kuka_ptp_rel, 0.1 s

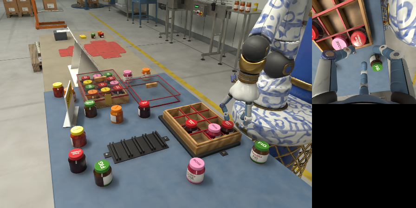R joints 9 1 30 136 -3 43 -108, 331 99 107, 1 -2 -100, -67 75 -2, 49, tips 0 -33 147, 28 16 147, -28 16 147. Torso joints 515. Base. Camera 882 579 545, -38 -78 -49, -90 43 2

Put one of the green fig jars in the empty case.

PTP_REL {A1 -2.44, A2 0.55, A3 1.90, A4 -1.55, A5 -0.24, A6 1.14, A7 6.46}
GRIP(57.8)
SET_thumb({thumb_x 0.0, thumb_y -0.5, thumb_z 0.9})
